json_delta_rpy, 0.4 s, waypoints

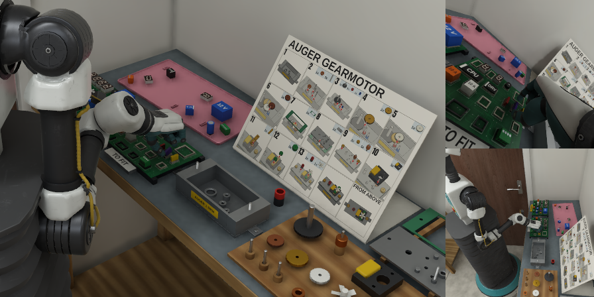R 362 -329 44, 17 -19 -97, 73 -64 25, 12, tips 15 28 124, 15 67 125, 7 43 70, -10 41 62, -21 39 56. Base. Camera -1026 -463 1039, 81 0 -58, 5 -100 6

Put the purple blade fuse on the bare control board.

{"arm": {"position": {"x": -9.3, "y": 7.2, "z": 16.5}, "rotation": {"roll": 6.9, "pitch": 6.3, "yaw": 0.4}, "grip": 0.13, "thumb": {"thumb_x": 0.1, "thumb_y": -0.9, "thumb_z": 0.1}, "index": {"index_x": -0.1, "index_y": 0.7, "index_z": 0.0}, "middle": {"middle_x": 0.0, "middle_y": -0.1, "middle_z": 3.4}, "ring": {"ring_x": 0.0, "ring_y": -0.1, "ring_z": 3.5}, "little": {"little_x": -0.3, "little_y": 0.0, "little_z": 3.4}}, "base": {"forward": 0.1, "left": 0.0, "turn_left": 0.0}}
